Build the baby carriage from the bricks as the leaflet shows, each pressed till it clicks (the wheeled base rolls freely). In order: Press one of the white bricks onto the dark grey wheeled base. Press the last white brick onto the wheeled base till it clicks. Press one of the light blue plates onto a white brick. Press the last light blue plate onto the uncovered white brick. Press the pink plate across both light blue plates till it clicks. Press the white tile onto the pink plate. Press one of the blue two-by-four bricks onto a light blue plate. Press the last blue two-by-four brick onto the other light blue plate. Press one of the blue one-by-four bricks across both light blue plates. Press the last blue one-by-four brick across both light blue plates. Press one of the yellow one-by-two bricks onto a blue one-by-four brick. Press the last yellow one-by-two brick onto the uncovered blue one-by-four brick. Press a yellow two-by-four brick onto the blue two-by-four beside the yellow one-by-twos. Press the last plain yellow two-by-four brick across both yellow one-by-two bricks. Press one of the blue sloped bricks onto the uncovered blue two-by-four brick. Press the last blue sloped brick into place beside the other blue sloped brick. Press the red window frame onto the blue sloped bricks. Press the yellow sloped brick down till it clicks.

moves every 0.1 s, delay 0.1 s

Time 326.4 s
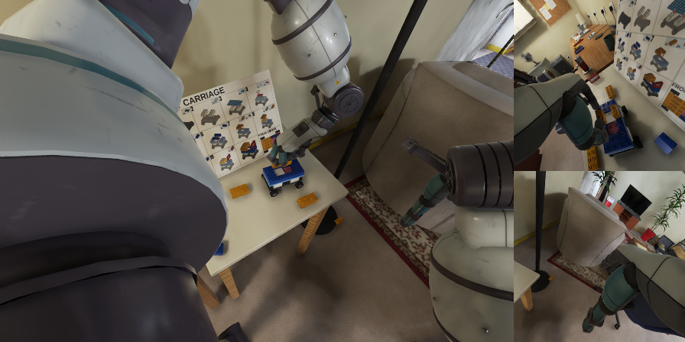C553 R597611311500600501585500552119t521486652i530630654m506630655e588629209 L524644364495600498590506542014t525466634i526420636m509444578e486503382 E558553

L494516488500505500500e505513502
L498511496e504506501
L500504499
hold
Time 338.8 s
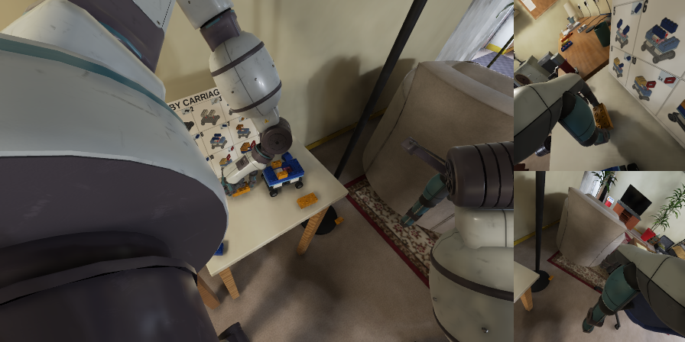C553 R597611312500600501585500552119t521486652i530630654m506630655e588629209 L487665355500600501590500544036t521481653i521404654m509445580e460516387 E558553

L508484502500481500500
L509485502499480500500
L510485502499480500500
L510486503500481500500
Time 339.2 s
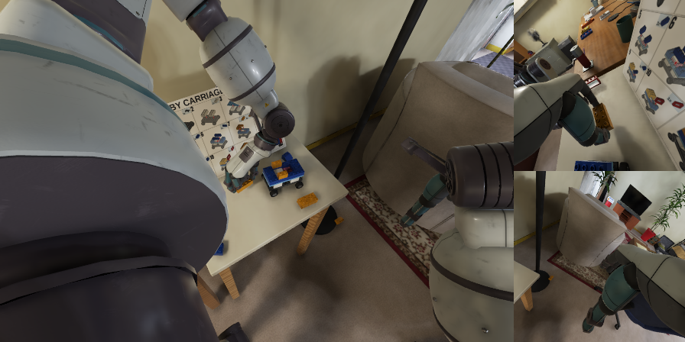C553 R597611312500600501585500552119t521486652i530630654m506630655e588629209 L490658356500600501574500567037t521481653i521404654m509444579e449514386 E558553

L511486503500481500500
L511486503500480500500
L512486503500480500500e475505496
L512487503500481500500
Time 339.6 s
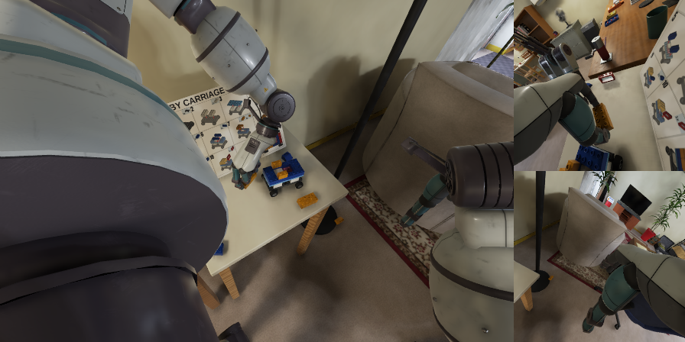C553 R597611312500600501585500552119t521486652i530630654m506630655e588629209 L494651357499600501552500585037t521481653i521404654m509444579e440514385 E558553

L512488503500481499500
L512488503500480499500
L514488503499480500500
L514488504499481500500
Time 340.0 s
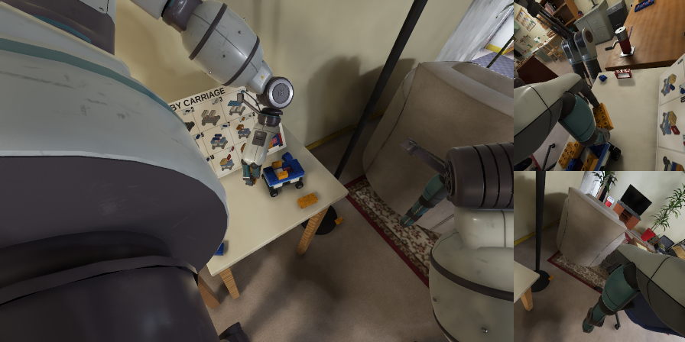C553 R597612312500600501585500552119t521486652i530630654m506630655e588629208 L500646359499600501526499597037t521481653i521404654m509444579e430516383 E558553

L514489504500481500500
L514490504500480499500
L514491503500480499500
L515493503500481500500
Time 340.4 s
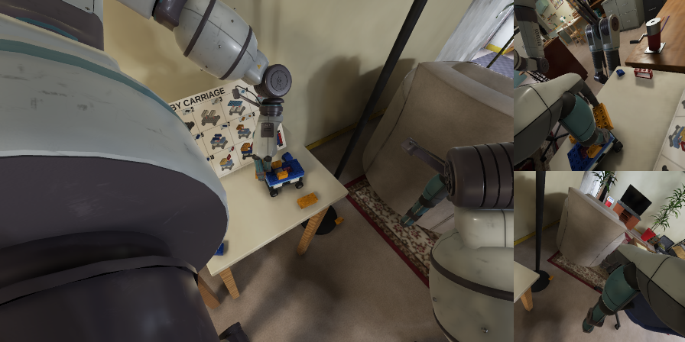C553 R597612312500600501585500552119t521486652i530630654m506630655e588629208 L506642360499600501498499600037t521481653i521404654m509444579e424518381 E558553

L516496504500481500500
L514502504500483500500
L510509503500487499500
L505511502500493499500
